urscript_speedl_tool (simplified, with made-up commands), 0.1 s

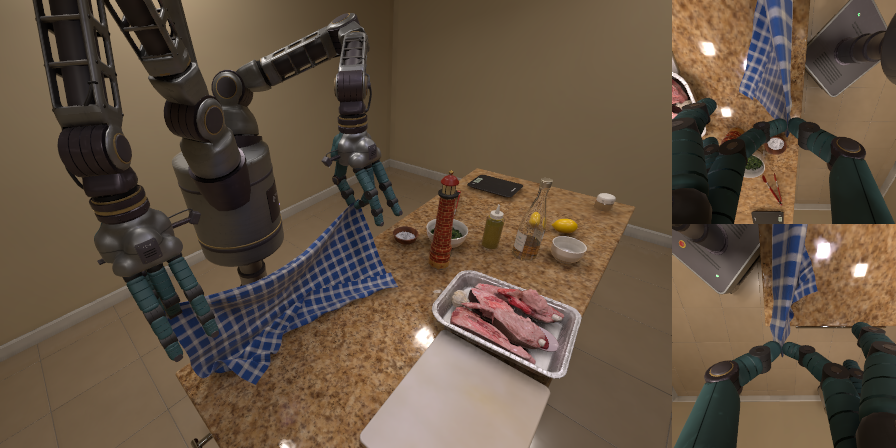R -396 503 498, 0 100 -1, 70 -1 -71, 0, tips 0 -20 232, 37 125 232, 0 9 234, -37 125 232. L 34 502 920, 1 100 0, -70 1 71, 0, tips 0 21 231, 37 -124 232, 0 -6 232, -37 -136 228. Camera 1679, -3 53 84, 100 6 0

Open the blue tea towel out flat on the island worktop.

right: speedl(in_tool([-0.001, -0.042, -0.212, 0.00, 0.00, 0.00]), a=5)
right: rq_move(255)
right: set_thumb([0.000, 0.000, 0.000])
right: set_index([0.000, 0.000, 0.000])
right: set_middle([0.000, 0.000, 0.000])
right: set_ring([0.000, 0.000, 0.000])
left: speedl(in_tool([-0.005, 0.044, -0.211, 0.00, 0.00, 0.00]), a=5)
left: rq_move(255)
left: set_thumb([0.000, 0.000, 0.000])
left: set_index([0.000, 0.000, 0.000])
left: set_middle([0.000, 0.000, 0.000])
left: set_ring([0.000, 0.000, 0.000])
